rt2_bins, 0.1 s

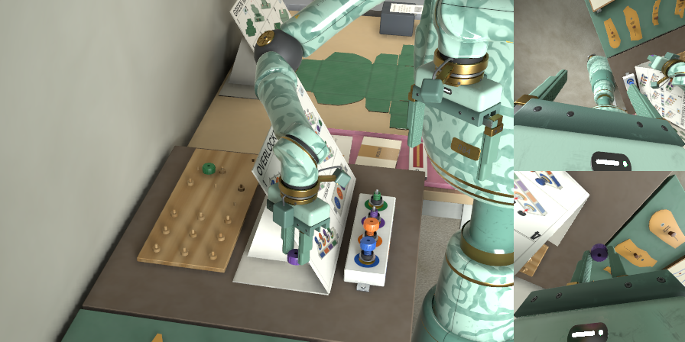R 417 -136 156, 1 -1 -100, 2 100 -1, 30. L 389 134 467, 0 0 -100, 0 -100 0, 110. Base. Camera 1264 729 1080, -56 -64 -53, -75 66 -1

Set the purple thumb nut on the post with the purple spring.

0 107 125 128 128 129 136 206 128 128 128 128 128 128 0 128 128 128
